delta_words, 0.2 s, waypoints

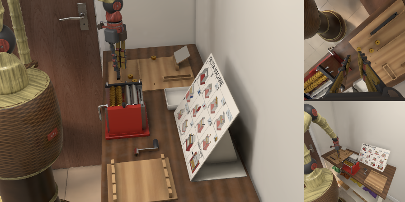R -185 881 1735, 0 100 0, 53 0 85, 24. Base. Camera 1026, -2 52 85, 100 5 0

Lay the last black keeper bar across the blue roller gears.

R left 7 down 9 away 37 tipaway 1 cw 11 B500500500
